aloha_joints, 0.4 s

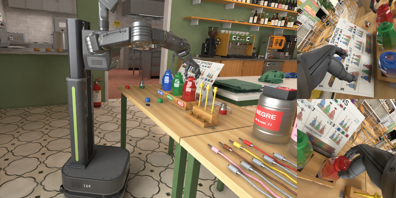R joints 105 34 -108 92 77 -52 47, 609 -99 934, -3 1 -100, 95 32 -3, 45, tips 13 10 104, 20 68 105, 5 67 105, -9 36 47, -18 35 43. L joints 117 60 -110 109 84 -56 32, 544 221 992, 0 0 -100, -93 36 0, 63, tips 13 -2 105, 20 -77 105, 5 -77 105, -8 -34 55, -18 -33 50. Torso joints 638. Base. Camera 452 -1272 1123, -7 96 -28, 99 9 5
[2.035, 1.040, -1.922, 1.906, 1.472, -0.976, 0.558, 0.78, 0.013, -0.002, 0.105, 0.020, -0.077, 0.105, 0.005, -0.077, 0.105, -0.008, -0.034, 0.055, -0.018, -0.033, 0.050, 1.827, 0.602, -1.884, 1.601, 1.347, -0.915, 0.813, 0.55, 0.013, 0.010, 0.104, 0.020, 0.068, 0.105, 0.005, 0.067, 0.105, -0.009, 0.036, 0.047, -0.018, 0.035, 0.043, 0.638, 0.000, 0.000, 0.000]

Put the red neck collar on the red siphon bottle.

[2.035, 1.040, -1.922, 1.906, 1.472, -0.976, 0.558, 0.78, 0.013, -0.002, 0.105, 0.020, -0.077, 0.105, 0.005, -0.077, 0.105, -0.008, -0.034, 0.055, -0.017, -0.033, 0.050, 1.816, 0.602, -1.887, 1.603, 1.333, -0.906, 0.821, 0.37, 0.014, 0.026, 0.102, 0.019, 0.059, 0.104, 0.005, 0.059, 0.103, -0.009, 0.035, 0.047, -0.018, 0.035, 0.043, 0.638, 0.000, 0.000, 0.000]
